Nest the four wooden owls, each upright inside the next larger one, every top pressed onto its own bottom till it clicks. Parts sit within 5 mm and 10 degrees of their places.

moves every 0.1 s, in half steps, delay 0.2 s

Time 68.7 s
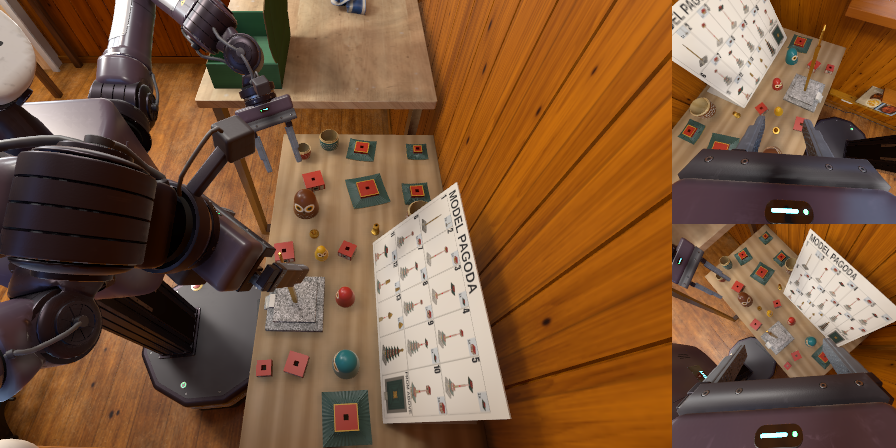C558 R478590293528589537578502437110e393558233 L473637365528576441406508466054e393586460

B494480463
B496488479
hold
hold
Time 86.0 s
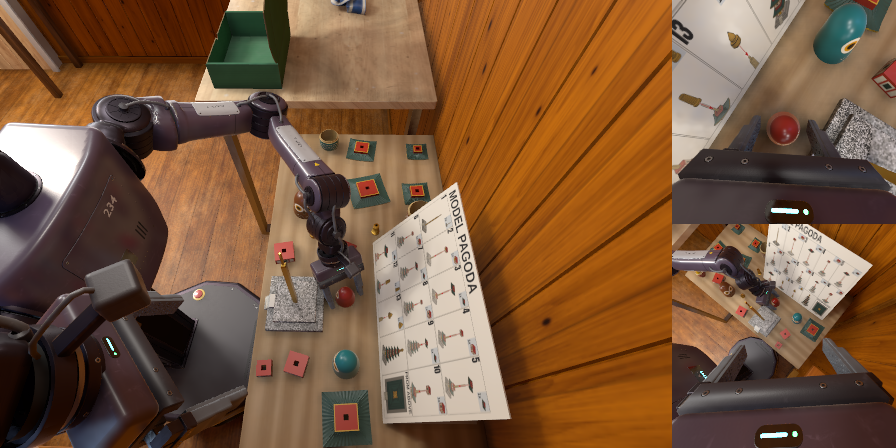C558 R468590269533589533568502427110e372558218 L505703320520589459411500455066e456641414

hold
hold
hold
L498474500
L498450502
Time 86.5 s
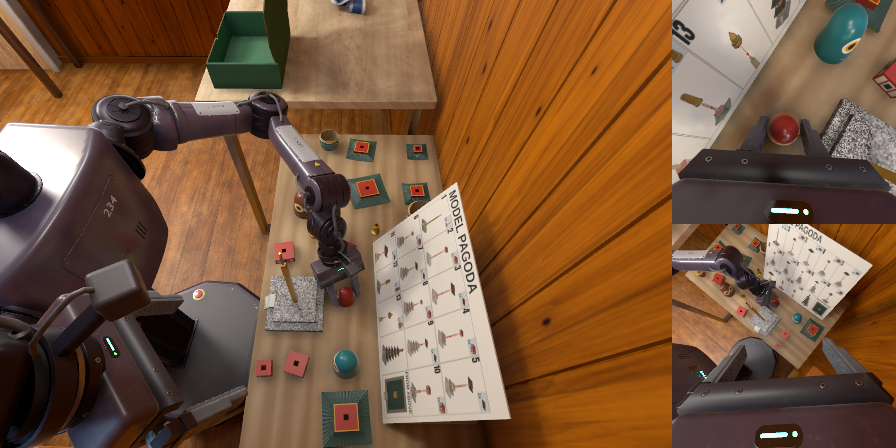C558 R468590269533589533568502427110e372558218 L506703320520589459411500455047e456641414

L502446512500494500500
L507454526500486500500
L512464550500476500500
L514474570500466500500
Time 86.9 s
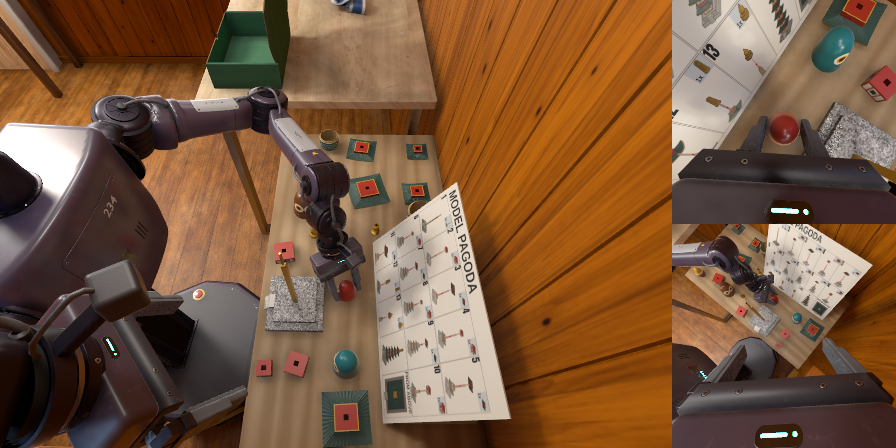C558 R468590268533589533568502427110e372558218 L506693322522589460412500452047e457638414

L513482582500462500500
L509486584500464500500
L505488586500464500500
L501492586500464500500
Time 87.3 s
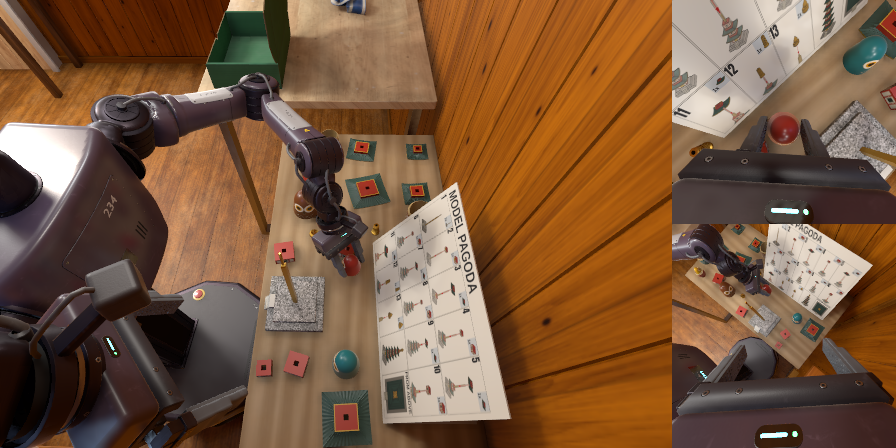C558 R468590269533589533568502427110e372558218 L509688337531589467427500432047e452635422

L497494584500464500500
L493494584500462500500
L487494584502462500500
L481496585502464500500
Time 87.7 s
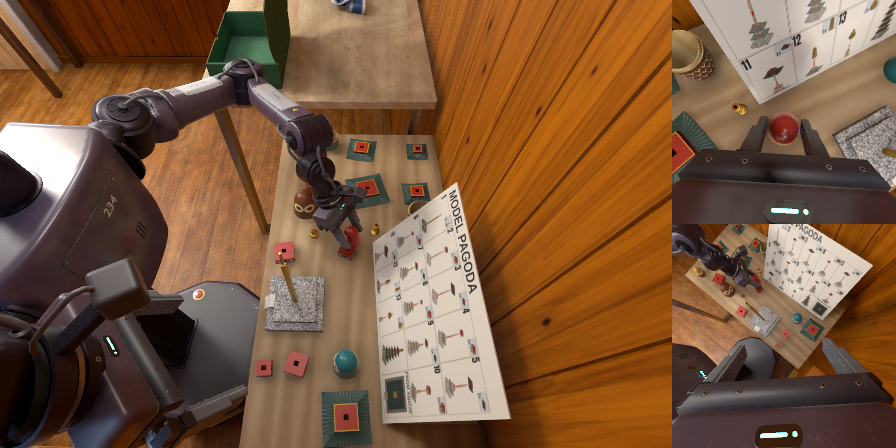C558 R468590269533589533568502427110e372558218 L509687356539589476449499414047e443632432

L477496581500464500500
L475496581500464500500
L469496579500464500500
L465498579500462500500
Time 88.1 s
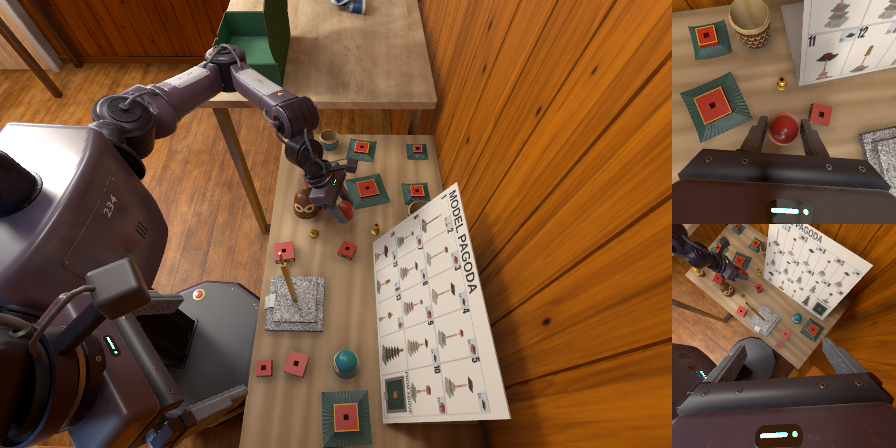C558 R468590269533589533568502427110e372557218 L505686375544589488475500403047e432628441

L460498575502462500500
L456498573502464500500
L452496572500464500500
L448498570500462500500
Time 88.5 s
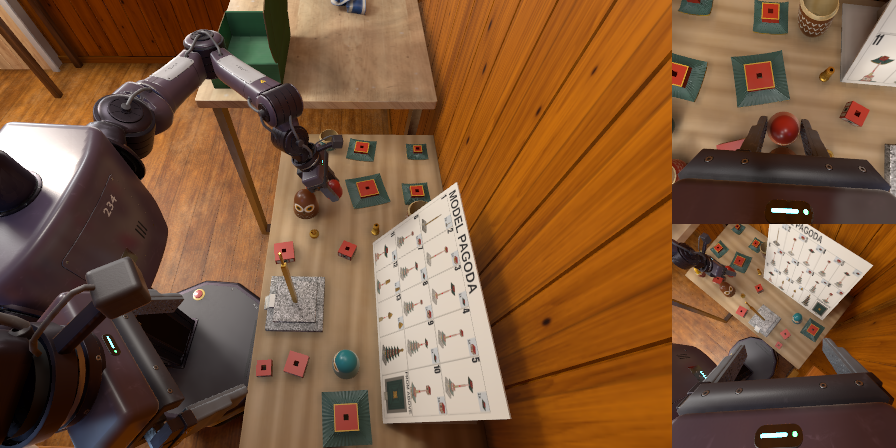C558 R468590269533589533568502427110e372557218 L498686392546589501503500400047e420623446

L446498568500462500500
L444498566500464502500
L440498562500464502500
L438498560500464500500
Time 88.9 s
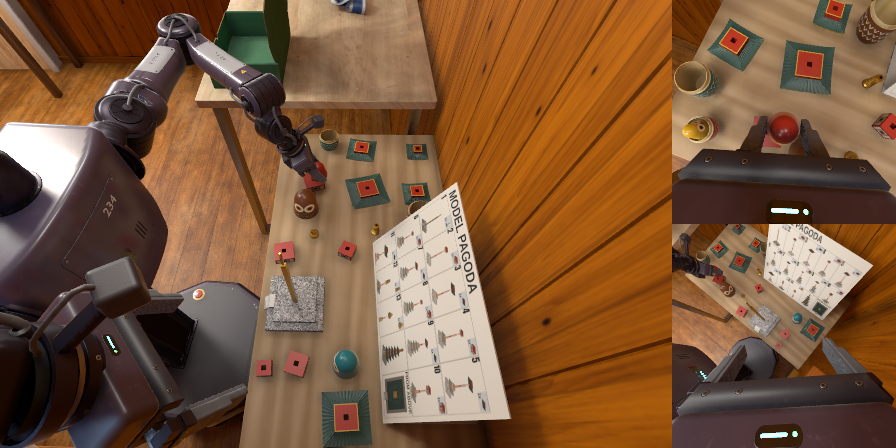C558 R468590269533589533568502427110e372557218 L486685408544589514532500405047e407615450

L438498558502464500500e448472498
L438498556502464500500e450476496
L442496550500470500500e452478492
L451496544500478500500
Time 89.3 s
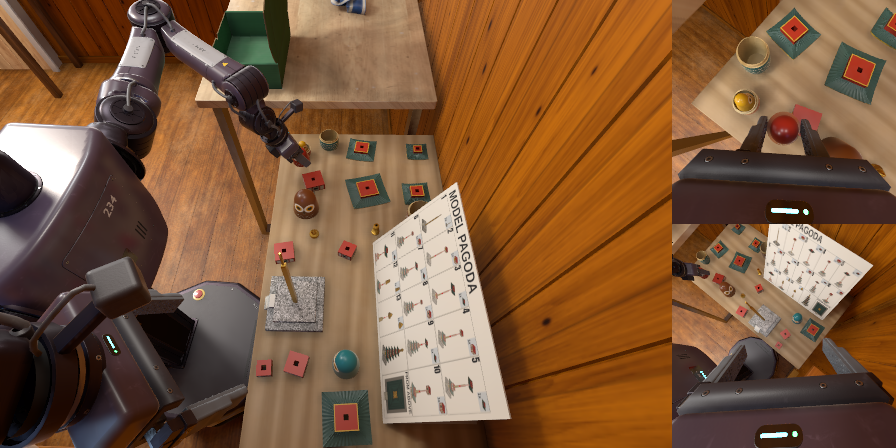C558 R468590269533589533568502427110e372558218 L473685421538589526556500417047e394608450

L461498531500488502500
L473498523
L486498512500500500500
L494498502
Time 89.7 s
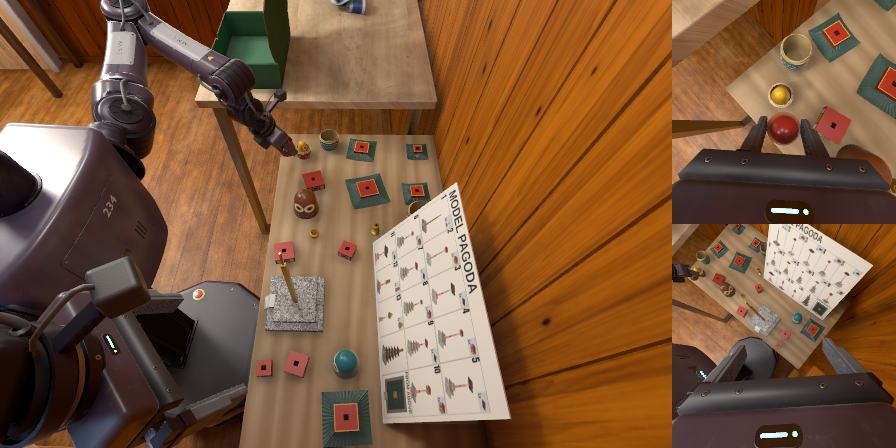C558 R468590269533589533568502427110e373558219 L463685430533589531567500426047e383602448

hold
hold
hold
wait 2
L498498498
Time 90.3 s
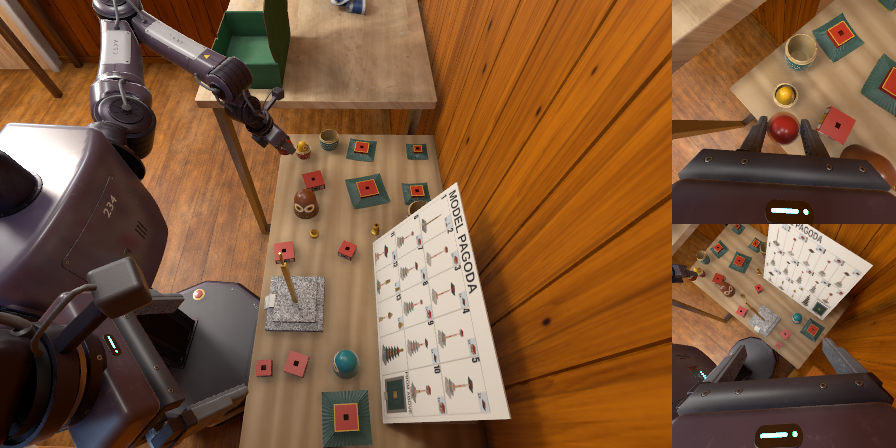C558 R468590269533589533568502427110e373558219 L462685431533589531567500426047e380601447

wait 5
L517498515
L535500533
L545506543
L547514542
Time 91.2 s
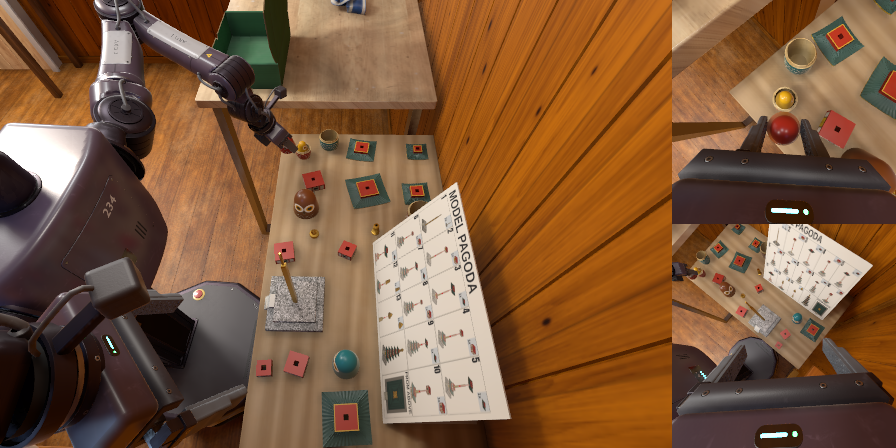C558 R468590269533589533568502427110e373558219 L465685433533589531567500426047e381601447

L531530527
L510542512
L500534502
L498520500
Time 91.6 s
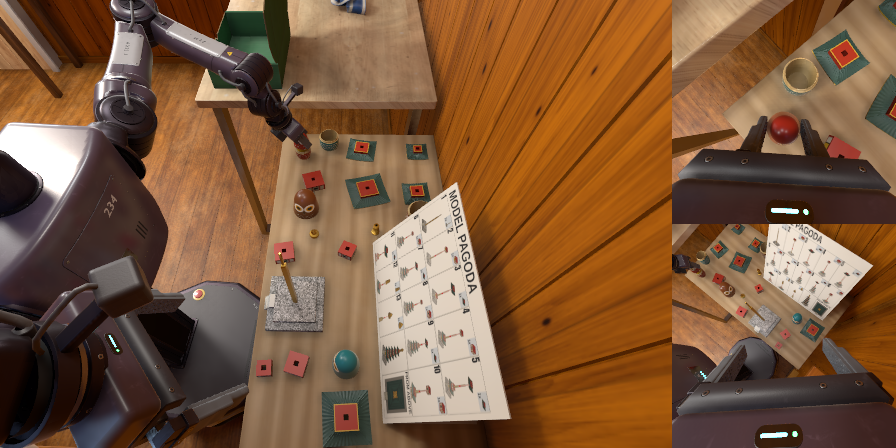C558 R468590269533589533568502427110e373558219 L473690440533589531567500426047e386604449

L498508498
hold
hold
hold
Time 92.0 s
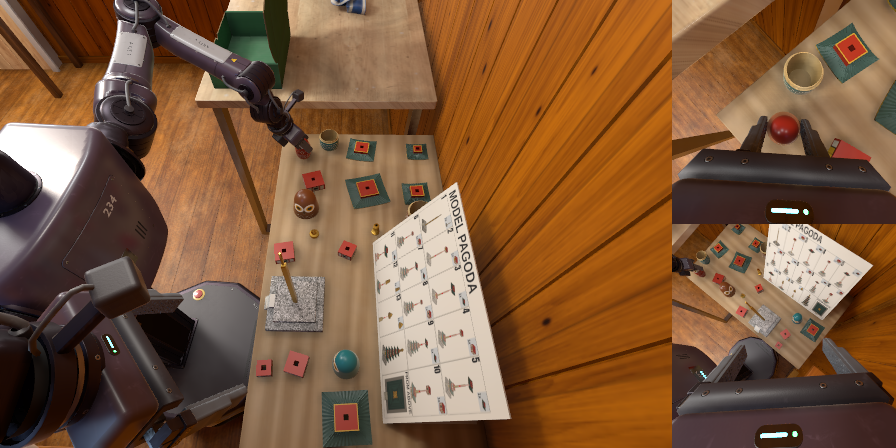C558 R468590269533589533568502427110e372558219 L474694441534589531567500426047e388604449

hold
L498506498
L498512498
L498516500
L498520500
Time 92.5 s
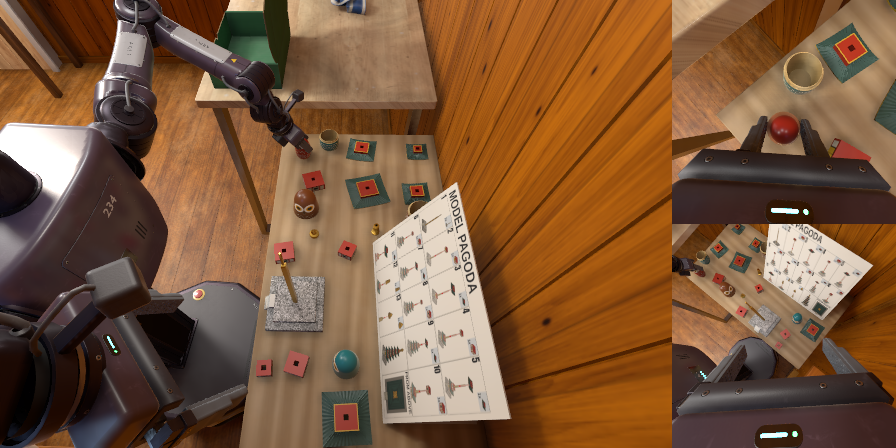C558 R468590269533589533568502427110e373558219 L474694441534589531567500426047e388604449

L498522500
hold
hold
hold
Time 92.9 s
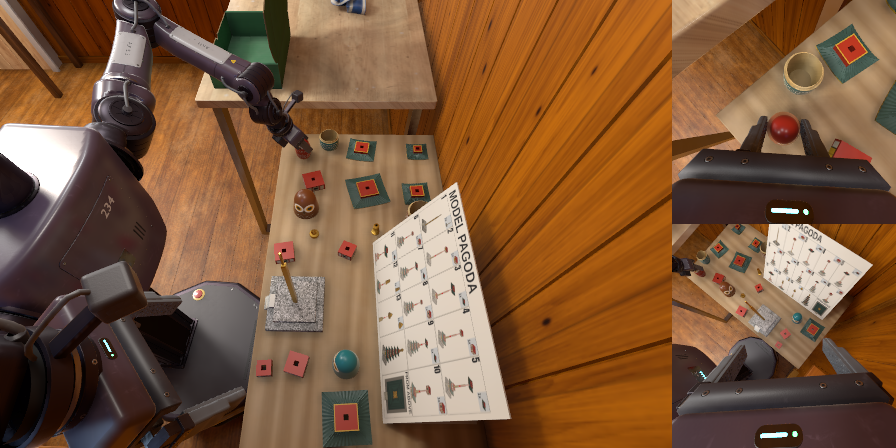C558 R467590268533589533568502427110e373557218 L473695441535588532568500426047e388604449

L498490500498500500500
L498462500500500500500
L502440500502498498500e490500498
L504440496500496500500e500510502
L520448491498492502500
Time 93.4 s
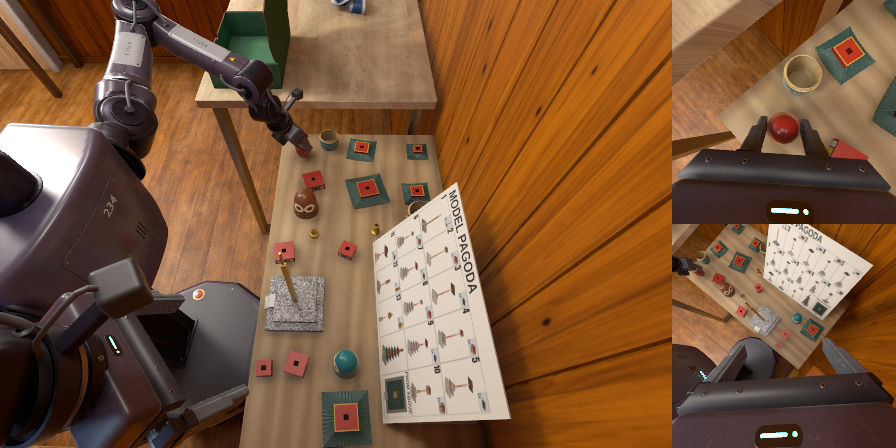C558 R468590269532589533568502427110e373558219 L474692441535588531567500426047e387603449

L536460489498490502500
L536476491
L524486495
L510492498
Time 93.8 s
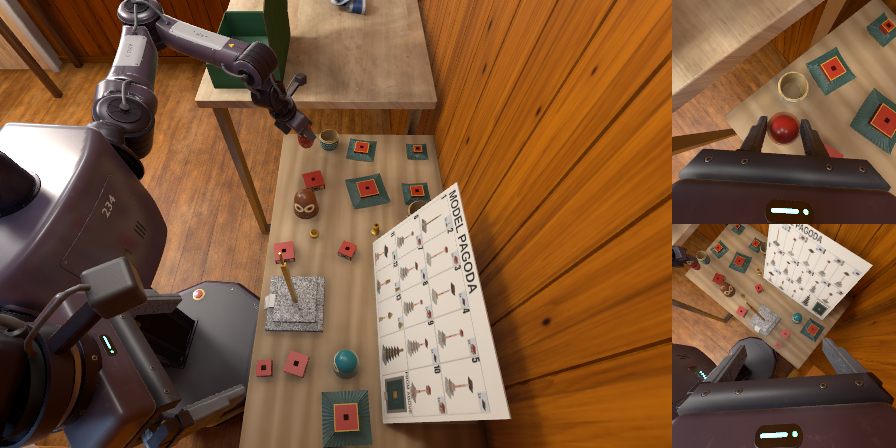C558 R467590269533589533568502426110e372557218 L478681440532589532571500430047e391607450

hold
hold
hold
hold
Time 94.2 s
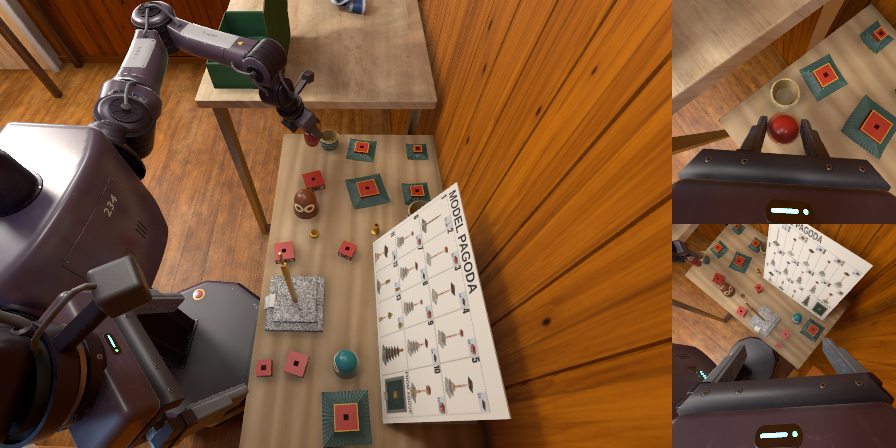C558 R468590269533589533568502427110e372557218 L482679439532589533572500430047e395609450

hold
hold
hold
hold
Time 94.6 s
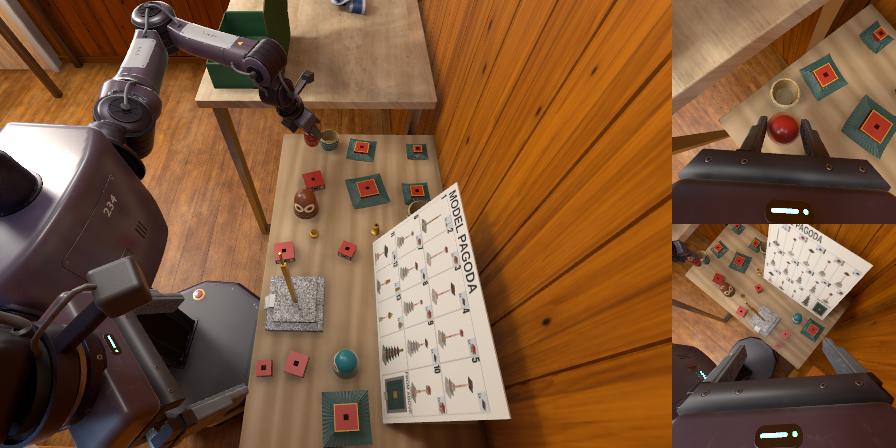C558 R468590269533589533568502427110e372557218 L482679439532589533572500430047e395609450

hold
R498500496 L498498498
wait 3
L512498514
L531498531
L543498545
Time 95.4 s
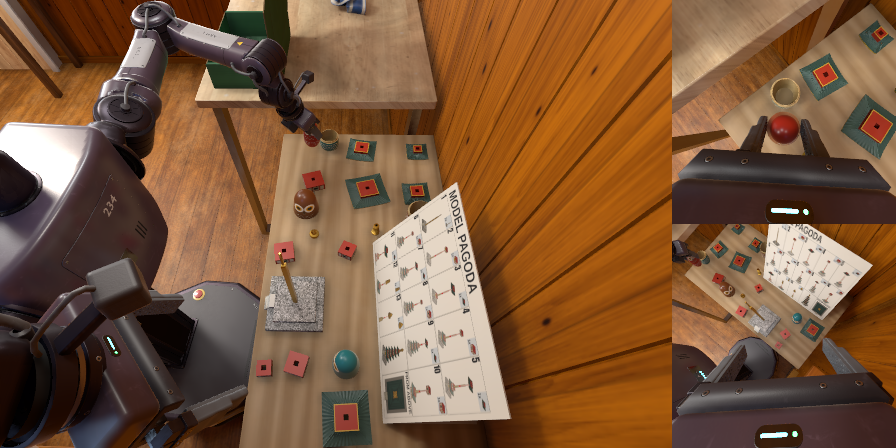C558 R468590269533589533568502427110e372557218 L482679439532589533572500430047e395609450

L548500550500500500500
L537512539
L521526521
L506538508
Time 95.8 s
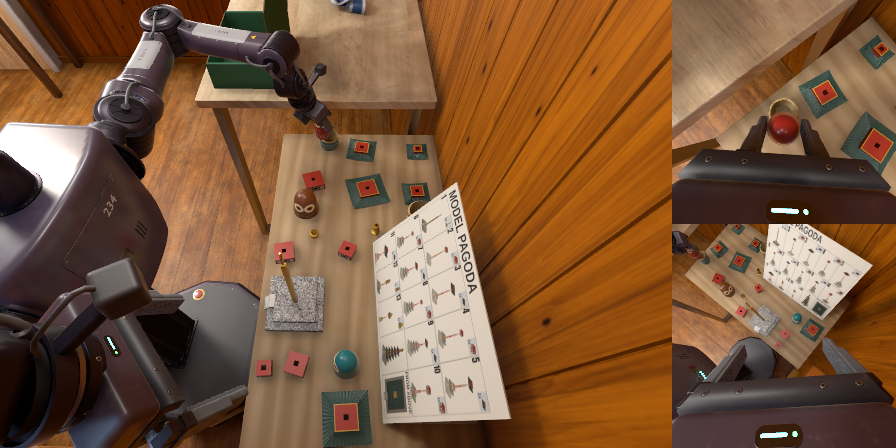C558 R468590269533589533568502427110e372557218 L490679448531589532571500430047e400612450

L500546500
L498538498
L498524498
L498510498
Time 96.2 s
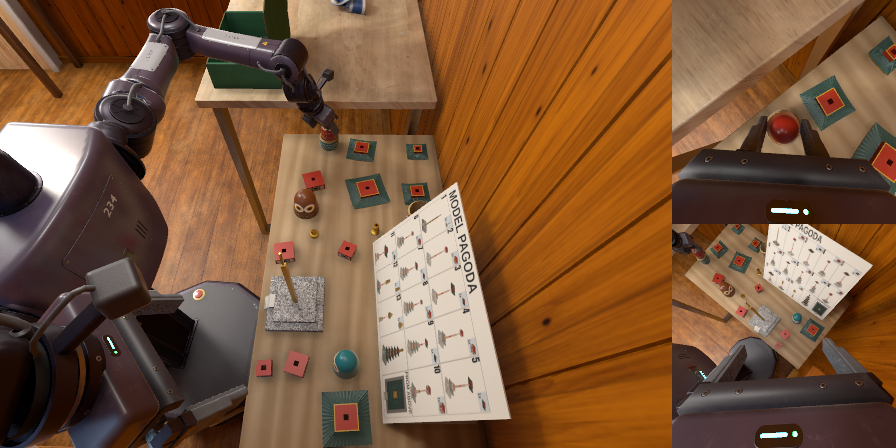C558 R468590269533589533568502427110e372558218 L494688451531589532572500430047e402613450

hold
hold
hold
hold
hold
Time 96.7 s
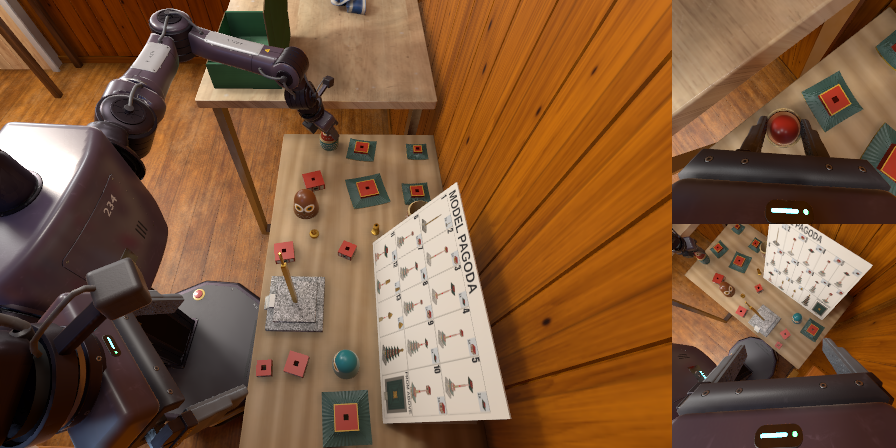C558 R468590269533589533568502427110e372558218 L494691451532589532571500430047e403613450

hold
hold
L498496498500500500510
hold
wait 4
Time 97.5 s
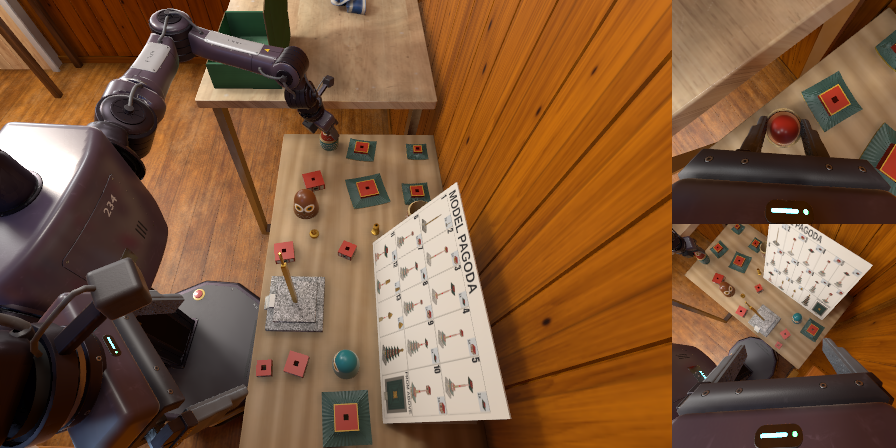C558 R468590269533589533568502427110e372558218 L494691451532589532572500430047e403613450

hold
hold
L492474492
L487452484
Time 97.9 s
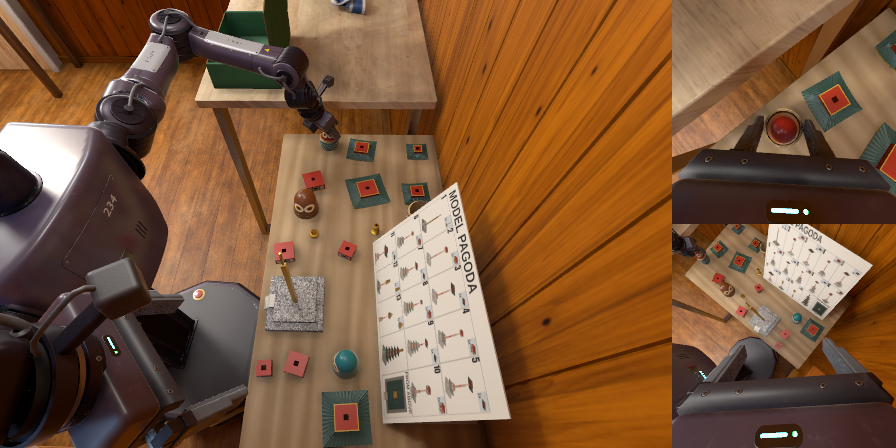C558 R468590269533589533568502427110e372558218 L494691451532589532572500430057e403613450

L487448476500506500500
L495456466500514500522
L504470448500522500500
L514482430500532500500
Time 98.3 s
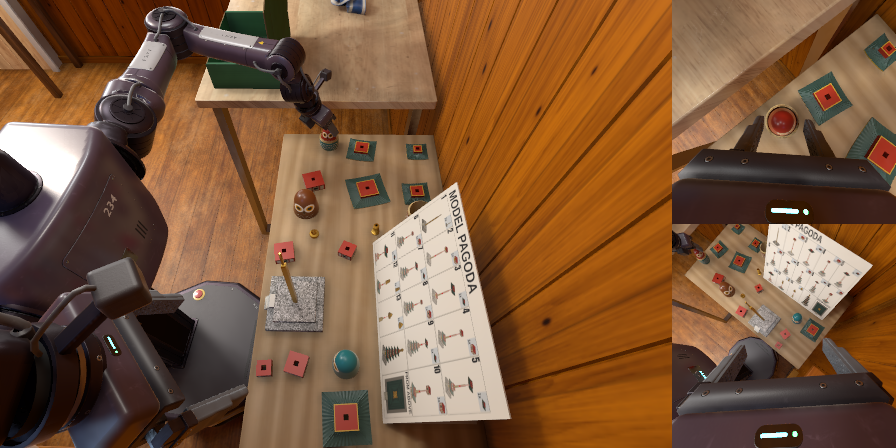C558 R468590269533589533568502427110e372558218 L492684448532589532570500429057e401612450

L519488419502536500500
L519492417500536498500
L519496417500536498500
L517498415500538500500
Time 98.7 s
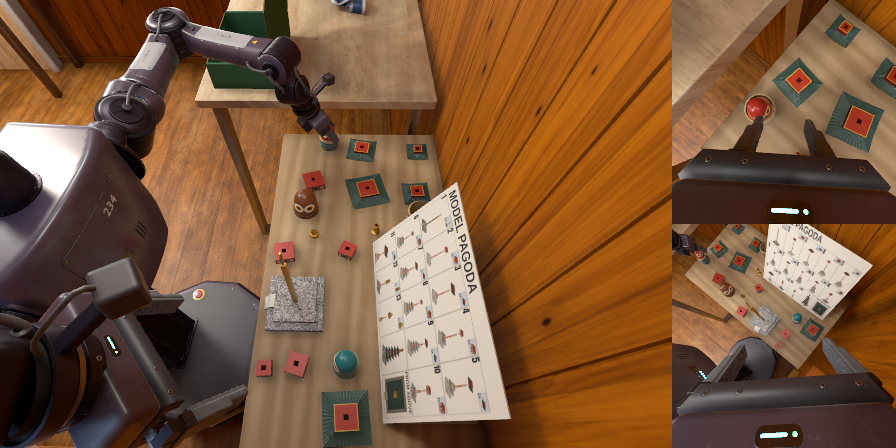C558 R468590269533589533568502427110e372557218 L495679434538589524553500415065e403613450

L517500415500538500500
L517500417500536498500
L515500417500536498500
L513500416500536500500
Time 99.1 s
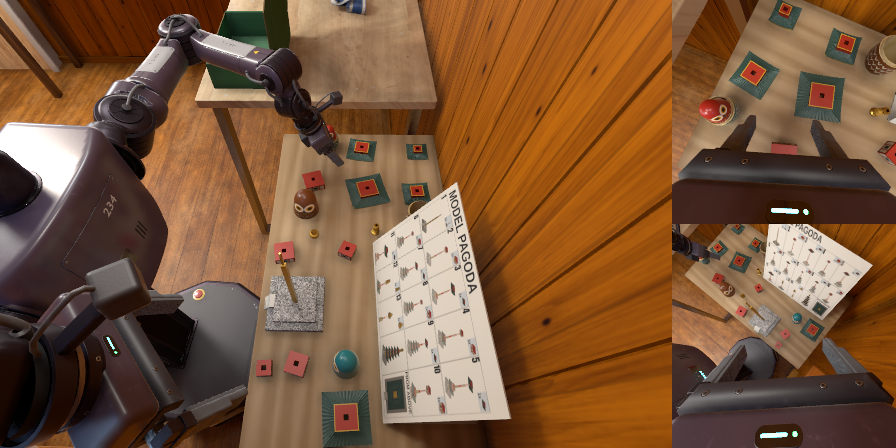C558 R468590269533589533568502427110e372557218 L499679416544589513527500404079e409616449

L513500416500536500500
L513502418500536498500e540514489
L511504418498536498500
L509502418498536498500
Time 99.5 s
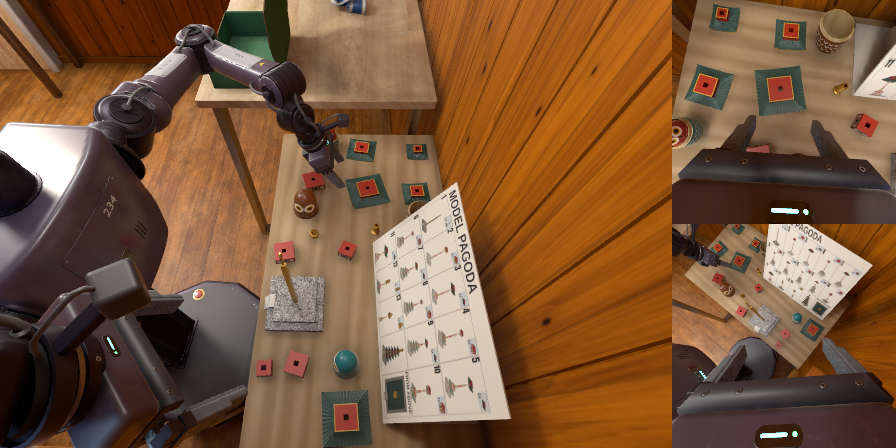C558 R468590269533589533568502427110e372558218 L503679398546589500499500400079e417621447

L507504418500538500500
L509504416500538500500
L507504416500536498500
L505502418500536498500
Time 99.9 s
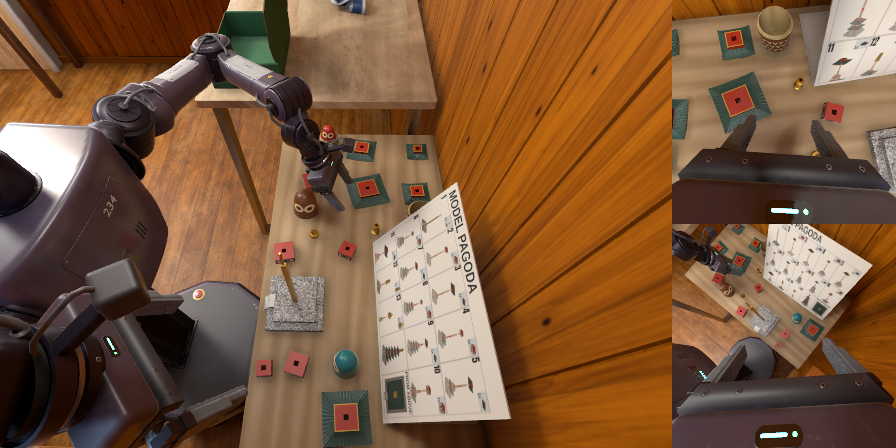C558 R468590269533589533568502427110e372558218 L505680380545588487471500404079e426625444

L503502418498536500500
L503504416498536500500
L503504418500536498500
L501504418500536498500
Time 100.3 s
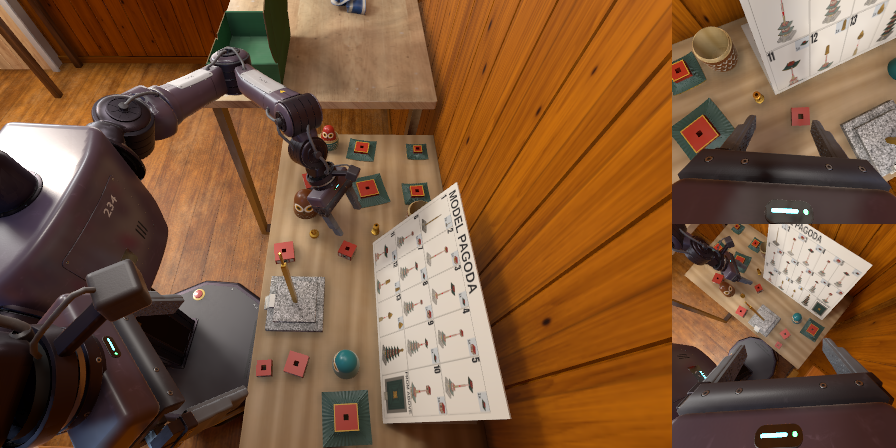C558 R468590268533589533568502426110e372558218 L507681361540588474446500416079e436629438

L499504418498536500500
L497504418498536500500
L497504418498536498500
L497504418500536498500
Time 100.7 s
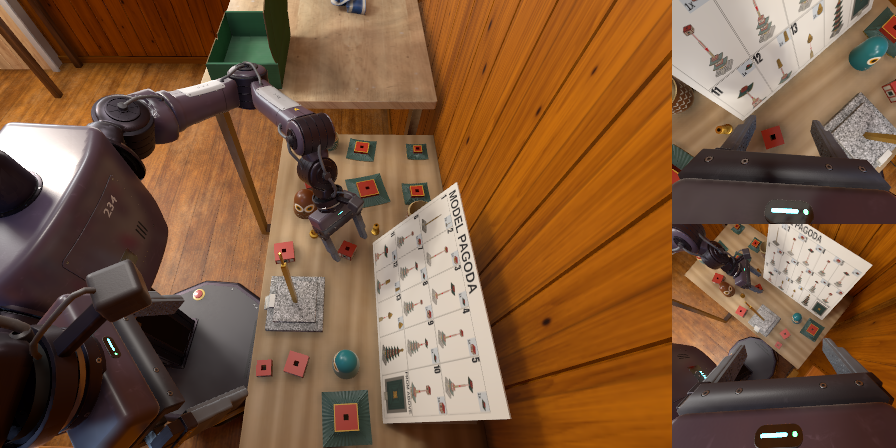C558 R468590268533589533568502426110e372558218 L508683343532588464425500434079e447633429

L495504418500536500500
L493504420498536500500
L491504420498536500500
L491504420498536498500
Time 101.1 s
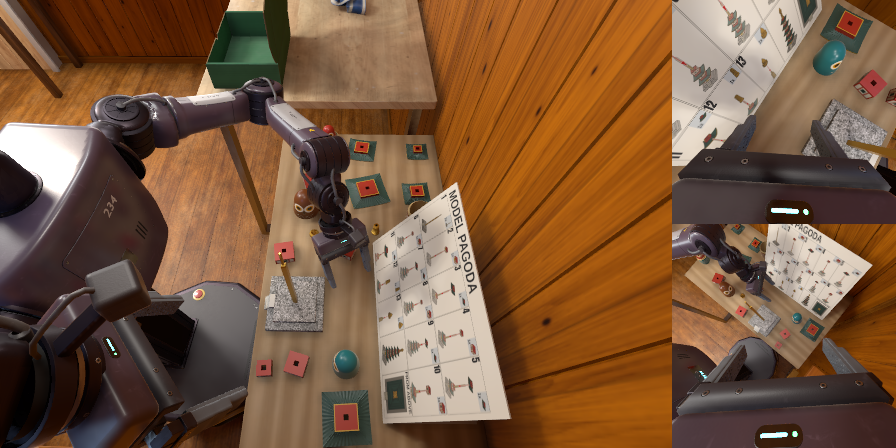C558 R468590268533589533568502426110e372558218 L508684325521587456409500458079e456635417

L491502422500536498500
L489502424500534500500e534476433
L492500434498528500500e528468443
L494500446498520500500e518478453
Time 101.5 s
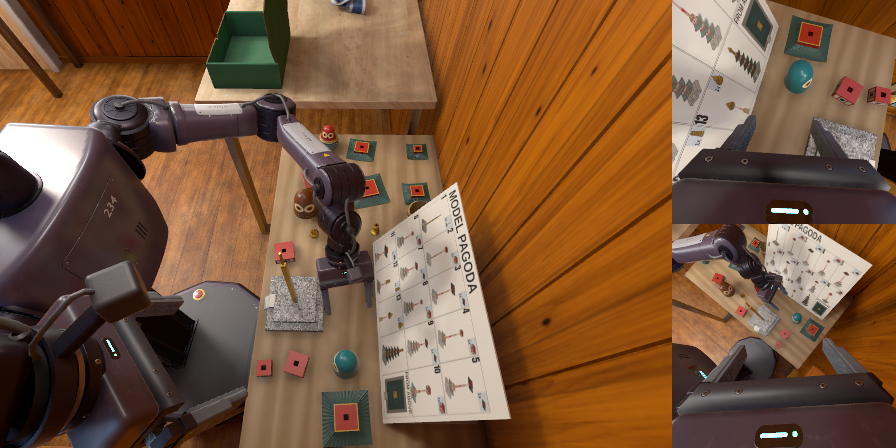C558 R468590268533589533568502426110e372558218 L506685307508587451401500484079e464635403

L495500460500510500500
L497498470
L497498484
hold
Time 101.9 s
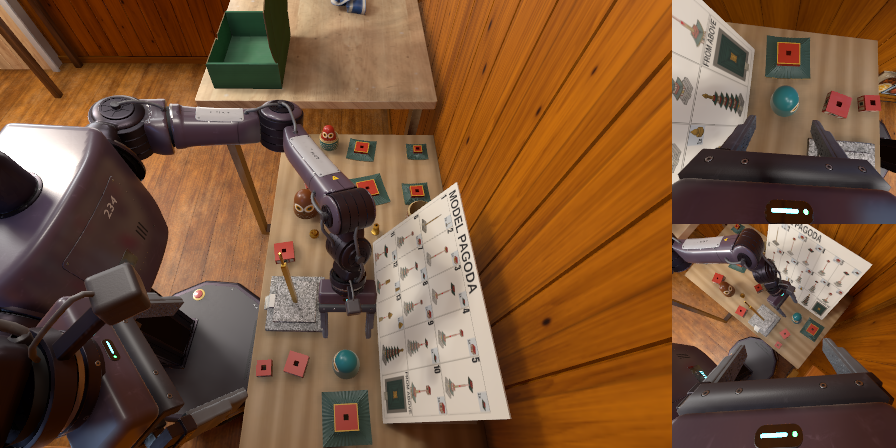C558 R468590268533589533568502427110e372558218 L505686294499587451400500500079e469630392

hold
hold
hold
hold
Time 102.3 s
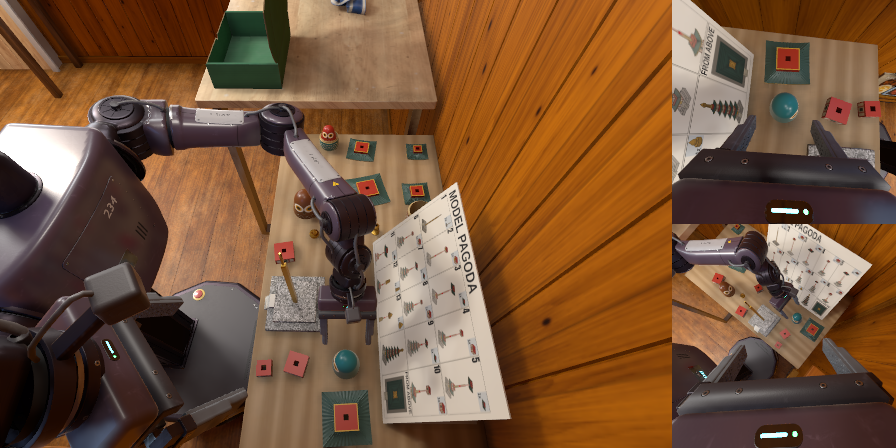C558 R468590268533589533568502427110e372558218 L505686292500587451400500500079e469630390

L496500504
R496498502 L496500506
L498500504
hold
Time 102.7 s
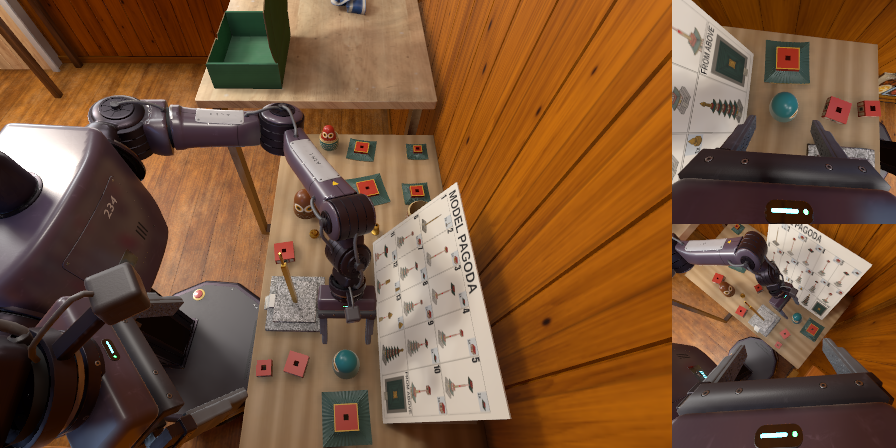C558 R468590268533589533568502427110e372558218 L505686292500587451400500500079e469630390

hold
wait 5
R498498506
hold
hold
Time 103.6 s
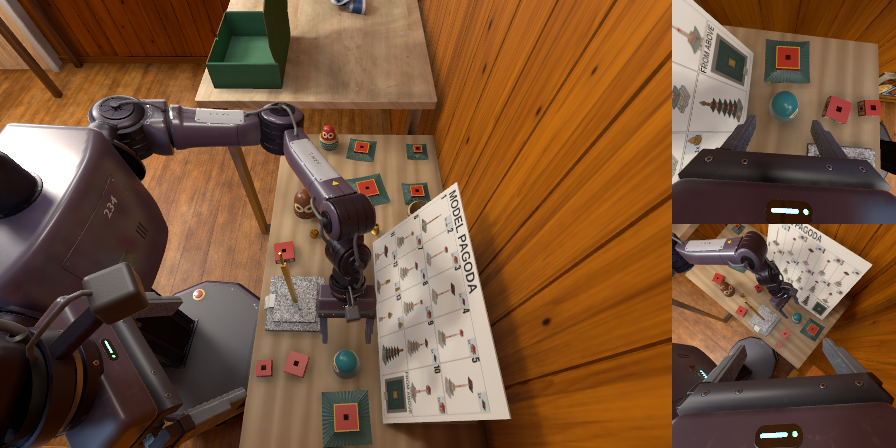C558 R468590268533589533568502427110e372558218 L505686292500587451400500500079e469630390

hold
L498512488
L497528474
L497540466
L499544466498500498500
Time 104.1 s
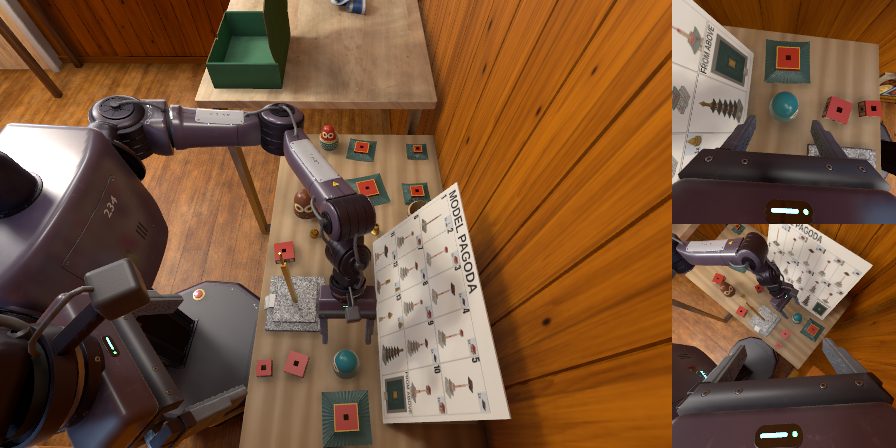C558 R468590269533589533568502427110e372558218 L505687291500587451400500500079e469630389

L499546474
L499542482
L498532488
L498522494
